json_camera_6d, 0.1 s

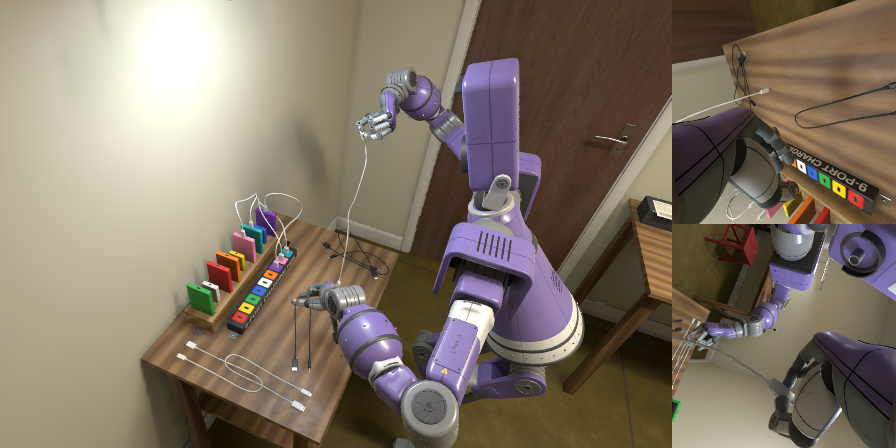R 62 -236 1094, -87 48 -10, 41 61 -68, 4, tips 19 33 107, 18 59 108, 6 45 63, -10 43 55. L -93 201 1096, -87 12 48, -48 7 -88, 20, tips 15 -29 124, 24 -64 125, 6 -64 125, -10 -40 66. Base. Camera 1049, 8 -74 -66
{"right": {"position": [0.062, -0.236, 1.094], "rotation": [0.262, 0.632, 0.730, 0.413, 0.610, -0.676], "gripper": 0.004, "thumb": [0.019, 0.033, 0.107], "index": [0.018, 0.059, 0.108], "middle": [0.006, 0.045, 0.063], "ring": [-0.010, 0.043, 0.055]}, "left": {"position": [-0.093, 0.201, 1.096], "rotation": [0.137, 0.991, 0.008, -0.478, 0.073, -0.875], "gripper": 0.020, "thumb": [0.015, -0.029, 0.124], "index": [0.024, -0.064, 0.125], "middle": [0.006, -0.064, 0.125], "ring": [-0.010, -0.040, 0.066]}, "base": [0.000, 0.000, 0.000]}

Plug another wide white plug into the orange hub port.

{"right": {"position": [0.087, -0.290, 1.109], "rotation": [0.194, 0.629, 0.753, 0.528, 0.580, -0.620], "gripper": 0.000, "thumb": [0.020, 0.048, 0.099], "index": [0.021, 0.045, 0.099], "middle": [0.006, 0.044, 0.063], "ring": [-0.010, 0.042, 0.056]}, "left": {"position": [-0.094, 0.201, 1.096], "rotation": [0.137, 0.991, 0.008, -0.477, 0.073, -0.876], "gripper": 0.019, "thumb": [0.015, -0.030, 0.124], "index": [0.024, -0.064, 0.125], "middle": [0.006, -0.064, 0.125], "ring": [-0.010, -0.041, 0.067]}, "base": [0.000, 0.000, 0.000]}
